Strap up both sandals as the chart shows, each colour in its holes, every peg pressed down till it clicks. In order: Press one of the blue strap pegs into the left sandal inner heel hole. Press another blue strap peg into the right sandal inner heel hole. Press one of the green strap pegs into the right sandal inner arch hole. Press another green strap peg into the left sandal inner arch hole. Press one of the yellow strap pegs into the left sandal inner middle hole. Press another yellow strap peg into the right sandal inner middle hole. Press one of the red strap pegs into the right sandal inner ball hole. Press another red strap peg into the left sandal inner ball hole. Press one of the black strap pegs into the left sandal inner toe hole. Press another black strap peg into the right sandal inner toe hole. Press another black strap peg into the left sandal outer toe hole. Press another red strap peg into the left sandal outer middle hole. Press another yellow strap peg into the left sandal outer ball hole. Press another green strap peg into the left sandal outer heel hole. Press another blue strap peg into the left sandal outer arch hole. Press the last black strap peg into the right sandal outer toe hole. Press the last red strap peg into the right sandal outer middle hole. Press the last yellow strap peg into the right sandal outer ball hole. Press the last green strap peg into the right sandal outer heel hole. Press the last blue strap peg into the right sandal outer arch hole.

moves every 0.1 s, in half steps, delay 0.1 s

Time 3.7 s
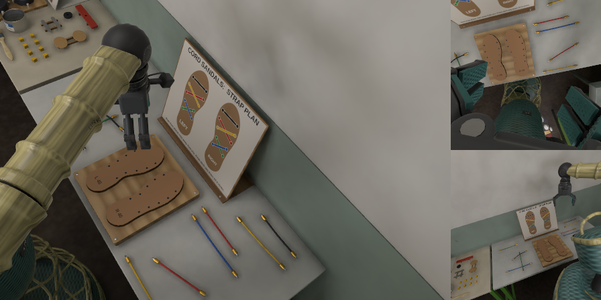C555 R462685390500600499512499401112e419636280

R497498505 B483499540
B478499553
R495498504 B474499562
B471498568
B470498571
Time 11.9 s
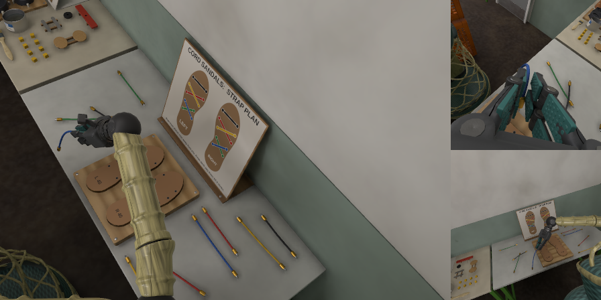C555 R410756428431564533542499591010e479736293

R552576466e499542458
R551574472e498538464
R548570477e498538468
R539560481
R531548483
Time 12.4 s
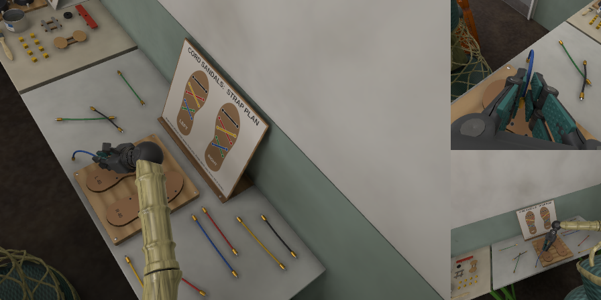C555 R424775420430564533542500591010e478747282

R519534491
R509518496
R503508499
hold
hold
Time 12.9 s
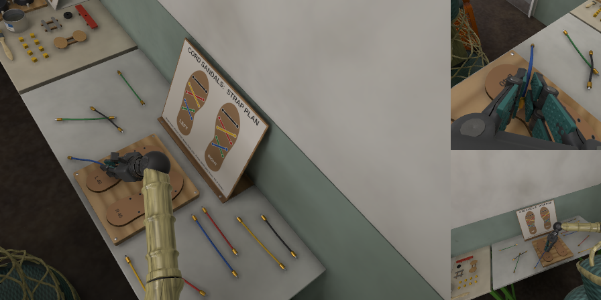C555 R427780419430564532542500591010e478749280

R500498500506500510500
R500498500509500519500
R503502499505500515500
R502504501
R496506502
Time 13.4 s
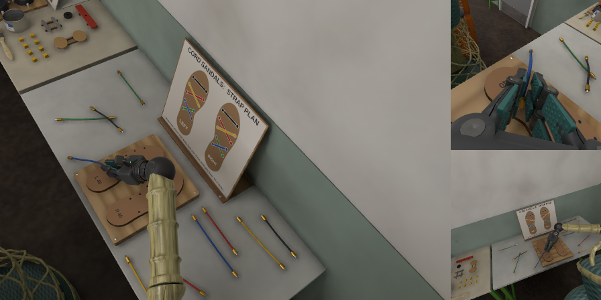C555 R427780419425556535542500591010e477754279

R497508501
R500508500
R500508500
R500506500
R503504499
